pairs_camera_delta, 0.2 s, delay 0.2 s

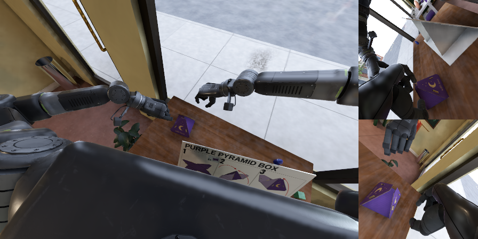R 117 -79 595, -6 41 91, -89 -44 14, 18, tips 15 24 124, 15 70 125, 6 43 74, -10 40 66, -21 39 60. L -76 -5 572, 23 28 93, -93 -22 30, 26, tips 17 -19 107, 16 -75 107, 6 -44 74, -10 -40 66, -22 -39 59. Base. Head 15 61. Camera 664, 0 -48 -88

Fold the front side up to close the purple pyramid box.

done
